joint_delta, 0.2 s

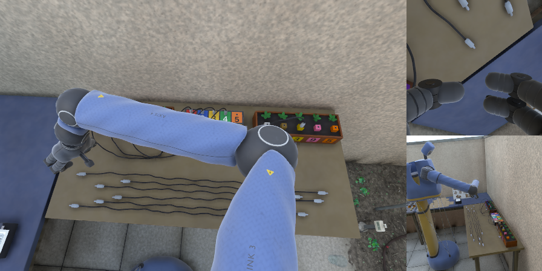R joints 66 20 -86 101 -60 -15 23, 656 196 189, 0 48 -87, -72 61 33, 22, tips 0 -23 159, 15 22 160, -15 22 160. Torso joints 926. Base. Camera 423 -278 927, 40 2 -91, 2 -100 -1

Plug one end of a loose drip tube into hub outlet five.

R553415442439440519408499i500500500m500501500 B500500500
